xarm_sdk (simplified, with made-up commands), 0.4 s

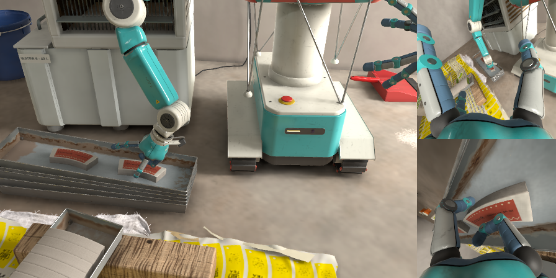R 303 -473 84, -9 -50 -86, 98 -18 0, 56, tips 0 -35 123, -17 0 79, 0 35 124, -96 0 108. L 480 47 522, -50 -84 -20, -85 44 28, 126, tips 0 73 123, 96 0 108, 0 -73 123, -96 0 108. Camera 1181 -248 767, -83 -3 -55, -3 100 0
right.set_servo_cartesian([303.0, -472.7, 84.2, -179.9, 30.7, 79.8])
right.set_gripper_position(380)
right.move_thumb(0.0, -34.7, 123.3)
right.move_index(-17.2, 0.0, 79.2)
right.move_middle(0.0, 35.1, 123.5)
right.move_ring(-96.5, 0.0, 107.6)
left.set_servo_cartesian([479.9, 47.1, 521.8, 124.6, -69.8, -63.6])
left.set_gripper_position(850)
left.move_thumb(0.0, 72.6, 123.2)
left.move_index(96.1, 0.0, 108.4)
left.move_middle(0.0, -72.8, 123.1)
left.move_ring(-96.1, 0.0, 108.4)

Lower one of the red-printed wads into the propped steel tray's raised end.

right.set_servo_cartesian([303.0, -472.6, 83.9, -179.9, 30.7, 79.8])
right.set_gripper_position(208)
right.move_thumb(0.0, -27.7, 123.3)
right.move_index(-17.2, 0.0, 79.1)
right.move_middle(0.0, 20.3, 120.7)
right.move_ring(-96.9, 0.0, 107.2)
left.set_servo_cartesian([479.9, 47.1, 521.8, 124.7, -69.8, -63.7])
left.move_thumb(0.0, 72.7, 123.1)
left.move_index(96.2, 0.0, 108.3)
left.move_ring(-96.2, 0.0, 108.3)
